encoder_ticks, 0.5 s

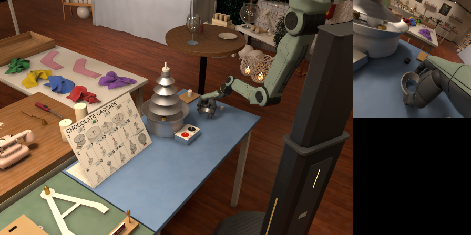R joints 8 11 68 34 -57 -44, 598 50 27, -9 18 -98, 90 44 0, 34, tips 19 20 148, 20 94 150, 8 52 77, -13 50 70. Torso joints 828. Base. Camera -770 996 1113, 73 -40 -56, -46 -89 3
2141,2172,2822,2439,1402,1550,34,19,20,148,20,94,150,8,52,77,-13,50,70,828,0,0,2048

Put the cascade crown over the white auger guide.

2091,2146,3013,2373,1286,1697,19,21,36,146,22,79,149,8,53,76,-13,51,68,828,0,0,2048
